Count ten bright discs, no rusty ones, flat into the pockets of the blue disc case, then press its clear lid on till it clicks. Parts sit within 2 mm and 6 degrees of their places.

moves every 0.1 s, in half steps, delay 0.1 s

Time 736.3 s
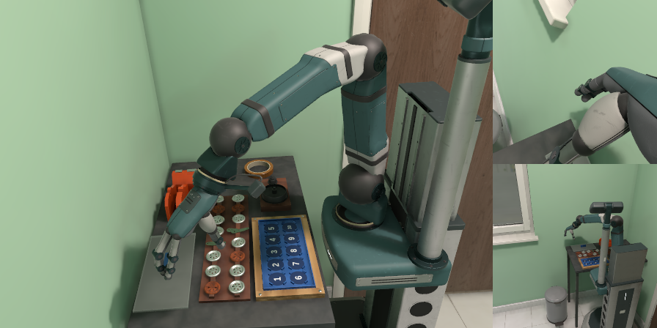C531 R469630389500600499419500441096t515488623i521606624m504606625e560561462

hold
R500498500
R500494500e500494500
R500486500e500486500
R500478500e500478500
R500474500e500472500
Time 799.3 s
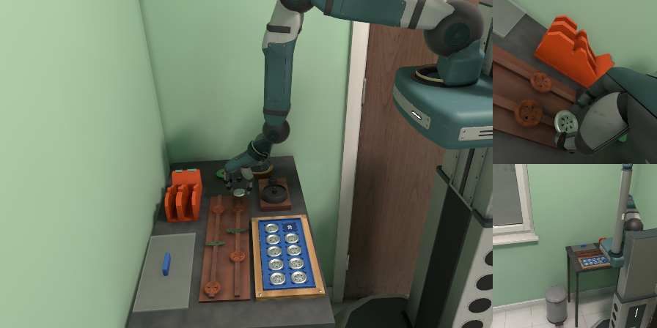C531 R486667499498600500404498527020t515521624i515568626m507544567e529528491

R547436452500492500500
R557450441499488498500
R562468434499486498500
R566484429499486498500
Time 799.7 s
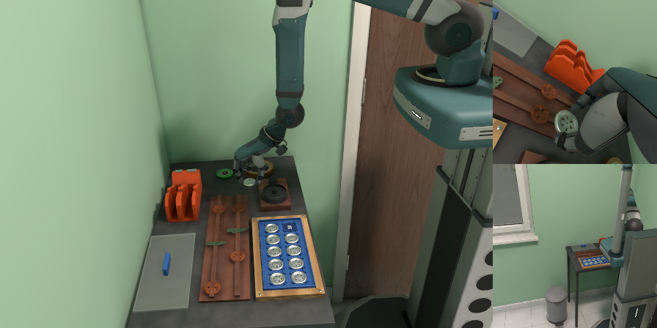C531 R495653490498600501402498521020t515521624i515568626m507544566e533513485

R568502429500484500500
R566518429500482500500
R561540432499484498500
R554556441499484498500
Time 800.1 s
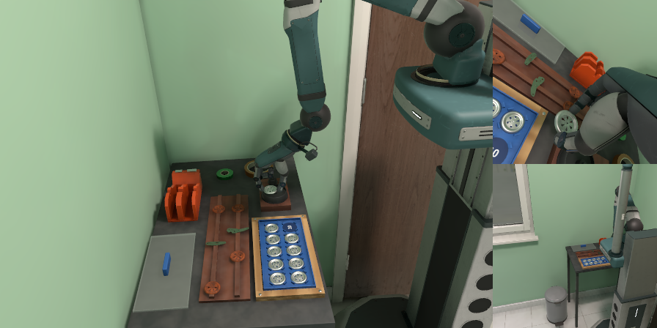C531 R510652475498600501400498509020t515521624i515568626m507544566e532512476

R541566455500488500500
R527570467498492501500
R514560481
R507544492500498500500
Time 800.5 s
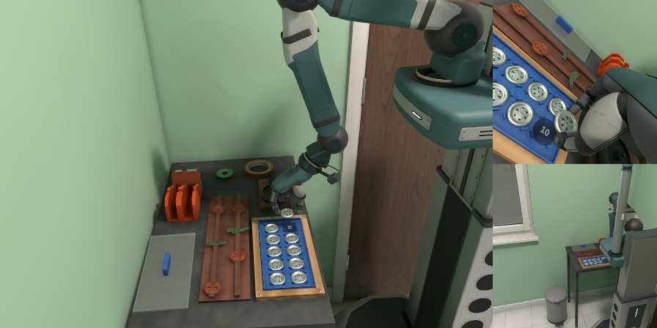C531 R519666465498600500400498500020t515521624i515568626m507544566e526529469

R503524496
hold
R500500500500500500500
hold
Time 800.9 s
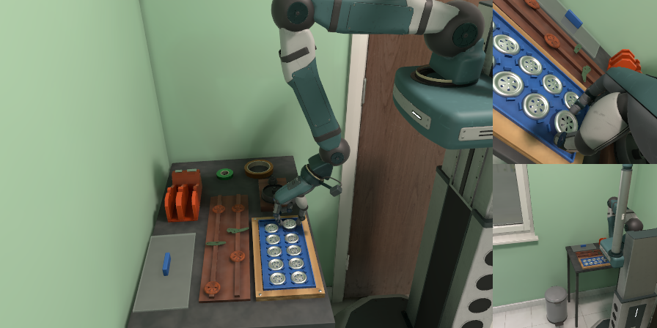C531 R520672464498600500400498499020t515521624i515568626m507544566e524535468

R500500500t500505499i501495499
R500504500t500502500i500498500
R499508498t500499500i500501500
R499506498t500497500i500503500
R500500500t500495500i500505500
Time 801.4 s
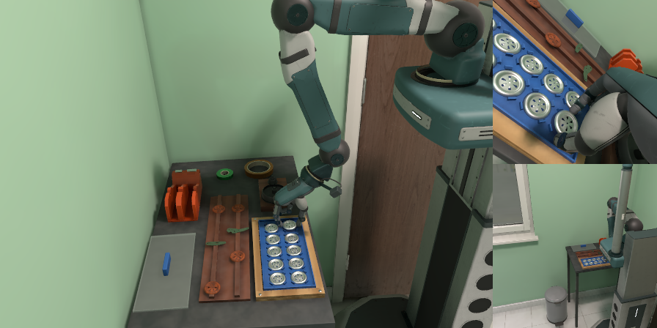C531 R520673464498600500400498499022t515520624i514570626m507544566e524536468

R500488500t500492500i500510500m500500502
R500476500t500492500i500507500m500500506
R497464499
R495458498500498500500t500502500i501500500m500500505
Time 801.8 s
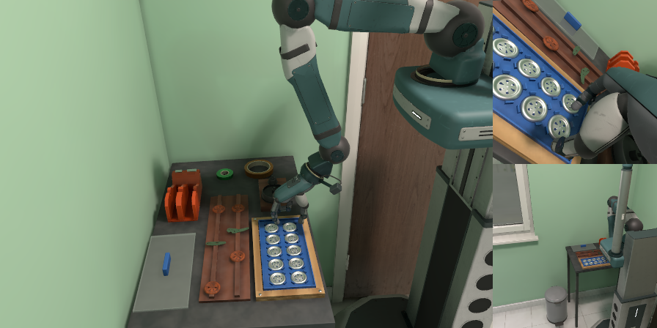C531 R520670464498600500400498499033t515512624i515578626m507543570e525534468

R491454496t500504500
R487454493500498500500m500500502
R483458493
R482462492500498500500
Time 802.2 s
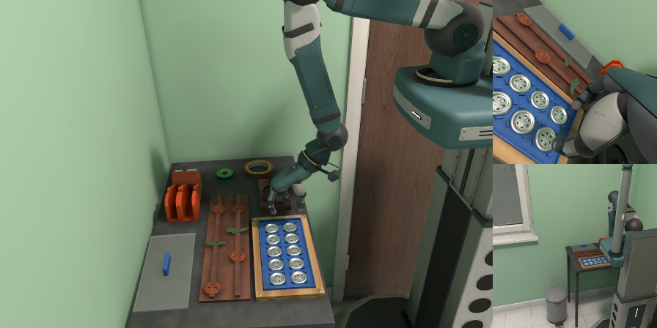C531 R517660463498600500400498498030t515515624i515578626m507543574e528523467

R488476495
hold
R500500500
hold
hold
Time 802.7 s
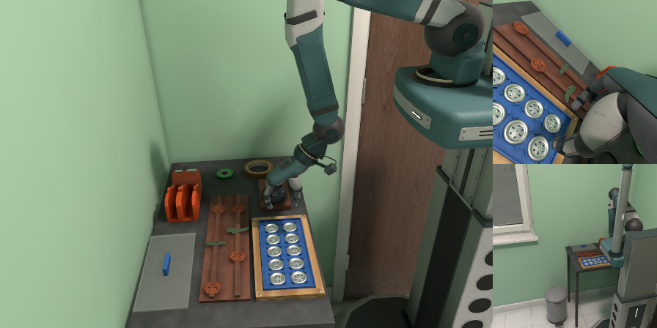C531 R515656462498600500400498497030t515515624i515578626m507543574e530517466

Rt500497500i500504500m499500504
Rt500489501i503513501m499502520
Rt500480501i505521500m498522542
Rt500477499i507520499m500555545
Rt500482497i506512498m501554530
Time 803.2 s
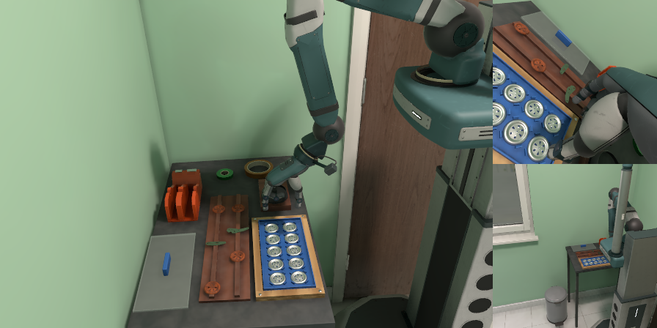C531 R515656462498600500400498497057t515501626i519594627m505552606e530517466

Ri504508498m502542510
Rt500496499m501519500
hold
hold
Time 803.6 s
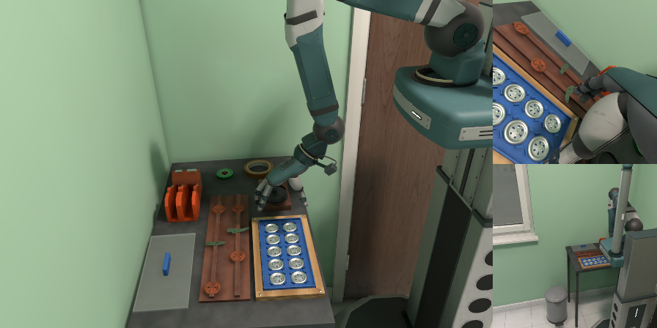C531 R515656462498600500400498497096t515488623i524606624m506604626e530517466

hold
R488498495500498500500t500510501i500487501m500489500
R476494490t500512501i500486501m500488500
R459492484499498498500t500515501i500487500m500488500
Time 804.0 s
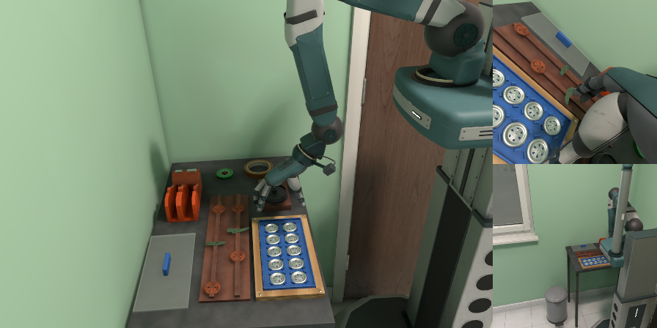C531 R514656461498600500400498496091t515493624i524598626m506600625e530516466

R440490478497498499500t500513500i500489500m500488500
R420488471496498500500t500513500i500488500m500488500
R406488462496498500500t500513500i500488500m500488500
R400490459496498500500t500512500i500488500m500488500
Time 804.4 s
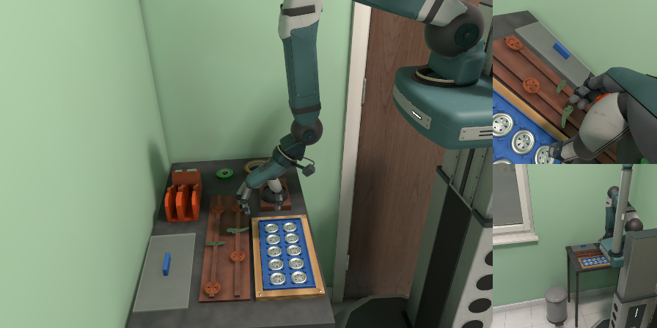C531 R500654456499600498400499495060t515509624i524583626m506585625e532513463

R397492458496498500500t500510500i500488500m500488500
R398498460t500509500i500490500m500488500
R398502460497498499500t500509500m500495500
R398506460496500500500t500503500i500497500m500495500
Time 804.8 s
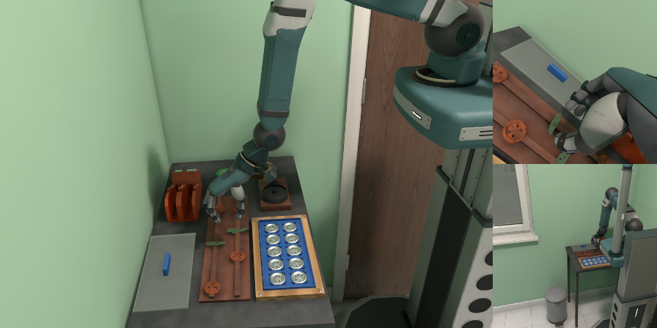C531 R477653447500600495400499493034t515521624i524569625m506571625e531515459

R398510460t500503500
R401518461496500500500i500498500m500498500
R404524462t500505499i500497499m500498499
R415532466496502500500t500502500i500499500m500499500
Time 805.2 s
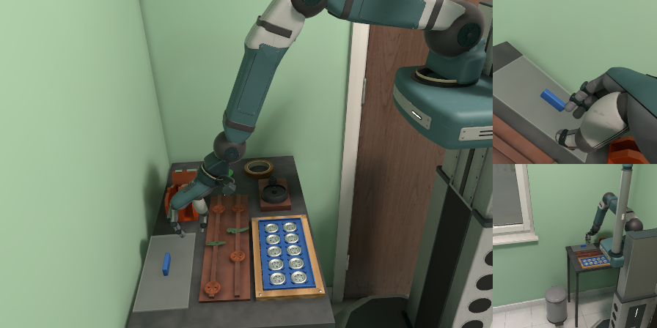C531 R455656438501600492400500494027t515525624i524567625m506568625e528525456

R431538474i500501500
R452540483496502502500
R472538490496502502500t500499500
R486532496
